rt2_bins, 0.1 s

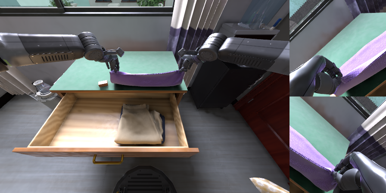R 657 -220 294, 10 1 -99, 99 9 10, 0, tips 21 51 120, 21 63 127, 4 48 122, -12 49 122, -27 52 109. L 656 170 295, 10 -1 -100, -99 11 -10, 0, tips 14 -51 120, 22 -60 126, 3 -57 125, -13 -51 121, -28 -53 109. Base. Head 0 39. Camera 171 0 631, 65 0 -76, 0 -100 0

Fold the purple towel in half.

0 129 128 127 128 128 128 255 128 128 128 128 128 128 128 128 128 128 128 128 128 128 128 130 128 127 128 128 128 255 128 128 128 128 128 128 128 128 128 128 128 128 128 128 128 128 128 128 128 128
